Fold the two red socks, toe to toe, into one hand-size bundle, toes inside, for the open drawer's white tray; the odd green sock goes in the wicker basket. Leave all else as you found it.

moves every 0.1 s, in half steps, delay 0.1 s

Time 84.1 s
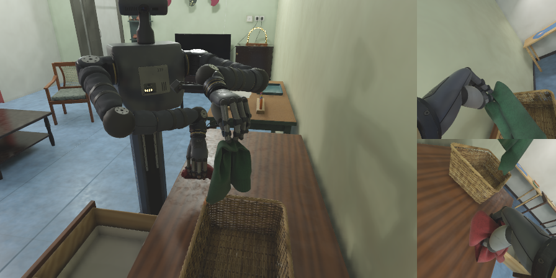C526 R496637455500600497501497400018t515529624i521562625m504561625r488556622l472557609e434575433 L514567387519582446472557577000t516463625i522449626m504450625r487453622l472451609e547558496

hold
hold
hold
hold
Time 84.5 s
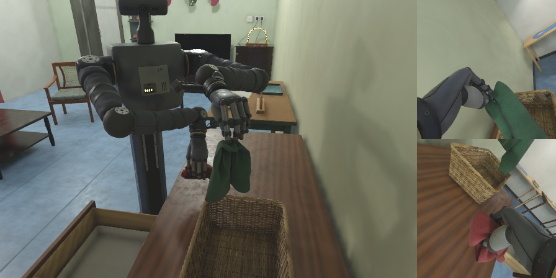C526 R496637455500600497501497400018t515529624i521562625m504561625r488556622l472557609e434575433 L514567387519582446472557577000t516463625i522449626m504450625r487453622l472451609e547558496

hold
hold
hold
hold
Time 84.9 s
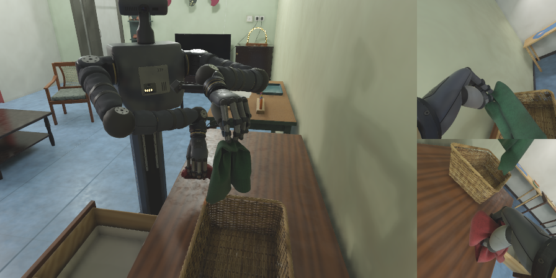C526 R496637455500600497501497400018t515529624i521562625m504561625r488556622l472557609e434575433 L514567387519582446472557577000t516463625i522449626m504450625r487453622l472451609e547558496

hold
hold
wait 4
R476502472500506500500 L519500474500510500500
R452504442500510500500 L538506451500520500500
